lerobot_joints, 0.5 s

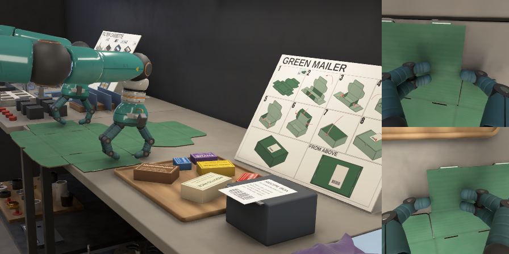R joints 89 34 -72 50 90 -91 -146, 584 -157 4, -15 0 -99, -99 1 15, 46, tips 0 -32 130, 12 31 131, -12 31 131. L joints 90 46 -82 49 99 -87 -160, 588 283 5, -15 1 -99, 99 -1 -15, 45, tips 0 32 130, 12 -30 131, -12 -30 131. Torso joints 467. Base. Camera 69 -1322 385, 51 83 -23, 86 -52 1
{"right_j1.pos": 89.2, "right_j2.pos": 33.6, "right_j3.pos": -71.7, "right_j4.pos": 49.8, "right_j5.pos": 89.8, "right_j6.pos": -90.6, "right_j7.pos": -145.6, "right_grip.pos": 36, "right_thumb_x.pos": 0.0, "right_thumb_y.pos": -32.2, "right_thumb_z.pos": 130.0, "right_index_x.pos": 11.5, "right_index_y.pos": 30.7, "right_index_z.pos": 131.0, "right_middle_x.pos": -11.5, "right_middle_y.pos": 30.7, "right_middle_z.pos": 131.0, "left_j1.pos": 89.6, "left_j2.pos": 45.9, "left_j3.pos": -81.5, "left_j4.pos": 48.8, "left_j5.pos": 98.9, "left_j6.pos": -86.7, "left_j7.pos": -160.0, "left_grip.pos": 36, "left_thumb_x.pos": 0.0, "left_thumb_y.pos": 32.0, "left_thumb_z.pos": 130.5, "left_index_x.pos": 11.5, "left_index_y.pos": -30.1, "left_index_z.pos": 130.7, "left_middle_x.pos": -11.5, "left_middle_y.pos": -30.1, "left_middle_z.pos": 130.7, "t1.pos": 466.5, "forward.pos": 0.0, "left.pos": 0.0, "turn_left.pos": 0.0}

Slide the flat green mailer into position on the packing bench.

{"right_j1.pos": 89.1, "right_j2.pos": 33.2, "right_j3.pos": -71.8, "right_j4.pos": 49.1, "right_j5.pos": 90.1, "right_j6.pos": -91.0, "right_j7.pos": -145.9, "right_grip.pos": 36, "right_thumb_x.pos": 0.0, "right_thumb_y.pos": -31.2, "right_thumb_z.pos": 131.2, "right_index_x.pos": 11.5, "right_index_y.pos": 31.0, "right_index_z.pos": 131.1, "right_middle_x.pos": -11.5, "right_middle_y.pos": 31.0, "right_middle_z.pos": 131.1, "left_j1.pos": 89.4, "left_j2.pos": 45.6, "left_j3.pos": -81.7, "left_j4.pos": 48.2, "left_j5.pos": 99.1, "left_j6.pos": -87.3, "left_j7.pos": -160.4, "left_grip.pos": 34, "left_thumb_x.pos": 0.0, "left_thumb_y.pos": 29.6, "left_thumb_z.pos": 131.0, "left_index_x.pos": 11.5, "left_index_y.pos": -29.7, "left_index_z.pos": 130.1, "left_middle_x.pos": -11.5, "left_middle_y.pos": -29.7, "left_middle_z.pos": 130.1, "t1.pos": 466.0, "forward.pos": -20.7, "left.pos": -28.0, "turn_left.pos": 2.0}
